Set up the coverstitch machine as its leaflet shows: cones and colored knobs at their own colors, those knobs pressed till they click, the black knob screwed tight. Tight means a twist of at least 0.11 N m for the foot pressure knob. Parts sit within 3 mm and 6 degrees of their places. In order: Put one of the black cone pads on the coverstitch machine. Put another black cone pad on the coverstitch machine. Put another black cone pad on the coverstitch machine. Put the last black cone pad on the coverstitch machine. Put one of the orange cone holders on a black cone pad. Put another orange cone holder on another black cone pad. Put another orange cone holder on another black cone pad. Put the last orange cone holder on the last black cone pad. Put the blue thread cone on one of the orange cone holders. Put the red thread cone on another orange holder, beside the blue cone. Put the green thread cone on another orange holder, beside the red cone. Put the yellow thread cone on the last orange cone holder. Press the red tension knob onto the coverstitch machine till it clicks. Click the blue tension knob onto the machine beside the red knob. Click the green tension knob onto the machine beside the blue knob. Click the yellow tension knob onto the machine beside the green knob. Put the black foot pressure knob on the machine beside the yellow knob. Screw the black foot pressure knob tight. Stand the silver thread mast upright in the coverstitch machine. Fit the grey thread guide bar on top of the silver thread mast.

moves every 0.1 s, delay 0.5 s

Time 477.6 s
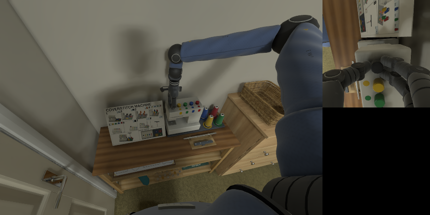C545 R519649401500600500489500599018t500478677i515518678m485518678e615530367

R500499500501451500500t500501500
R499498500501452500500i500501500e495492500
R499498500500454499500
R499498500500454499500e498500501
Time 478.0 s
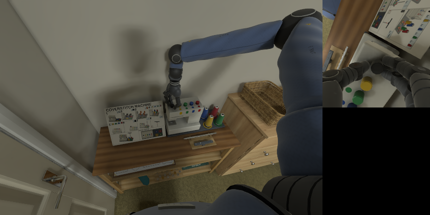C545 R520649401500600500434500575025t500474677i515522678m485522678e614526367

R499499500500453500500t500499500
R499499500500452500500
R499499500500451500500e496492500
R498498499500451500500
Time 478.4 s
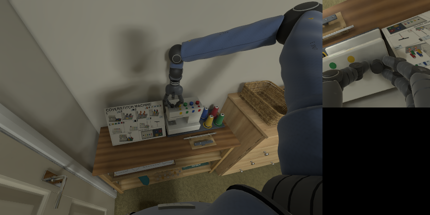C545 R520649402500600500400500504026t500475677i515523678m485523678e612521367

R498498499501451500500e494491500
R498499499501451500500
R499498499501451500500e493491500
R498498499500451500500
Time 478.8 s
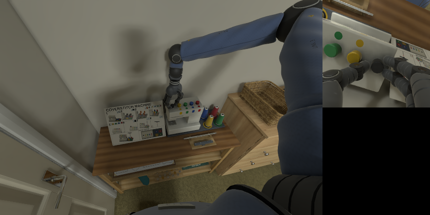C545 R520649402500600500421500438026t500475677i515523678m485523678e611519367

R498498499500451500500e493490500
R498499498500452500500
R498498498501455500500
R499499498501471500500
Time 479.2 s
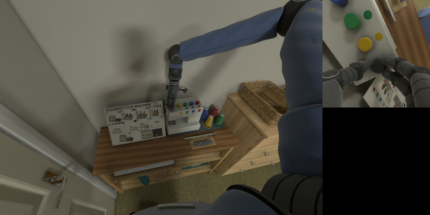C545 R519649402500600500483500401026t500475677i515523678m485523678e609515367

R499498499500489500500
R499498499
hold
Rt500505500i500496500m500496500
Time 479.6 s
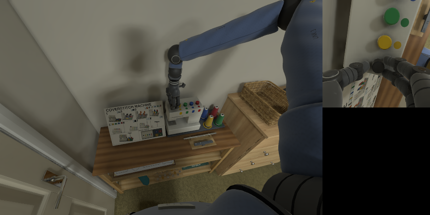C545 R519649402500600500552500415026t500475677i515523678m485523678e606510366

R499498498500503500500t500506500i500495500m500495500
R500498498500508500500t500506500i500495500m500495500e505511501
R500499499501516500500t500502499i500499499m500499499e510520502
R500499499500525500500t500504497i500497498m500497498
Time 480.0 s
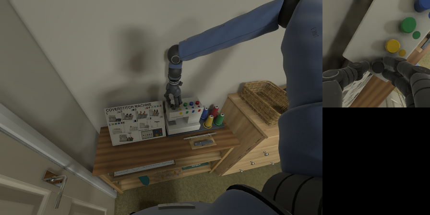C545 R519649402500600500566500425026t500475677i515523678m485523678e606510366

R500499499500536500500t500508497i500495498m500495498
R500499499500545500500t500510496i500493498m500493498
R500498499500549500500m500493498e505513501
R500498498500549500500t500509497i500492498m500492498
